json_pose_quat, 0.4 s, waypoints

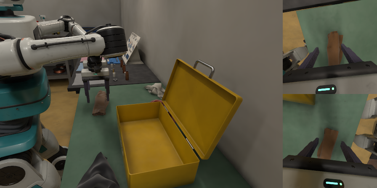R 349 17 76, 0 0 -100, -98 21 0, 90. L 380 177 74, 0 0 -100, 98 -20 0, 90. Base. Camera 215 -765 511, 40 79 -46, 90 -43 3
{"right": {"position": [0.349, 0.017, 0.076], "rotation": [0.002, 0.628, -0.778, -0.001], "gripper": 0.090}, "left": {"position": [0.380, 0.177, 0.074], "rotation": [0.001, -0.776, -0.631, -0.001], "gripper": 0.090}, "base": [0.000, 0.000, 0.000]}

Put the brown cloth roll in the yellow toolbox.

{"right": {"position": [0.349, 0.017, 0.074], "rotation": [0.000, 0.628, -0.778, -0.001]}, "left": {"position": [0.384, 0.177, 0.072], "rotation": [0.004, -0.777, -0.630, 0.001], "gripper": 0.093}}
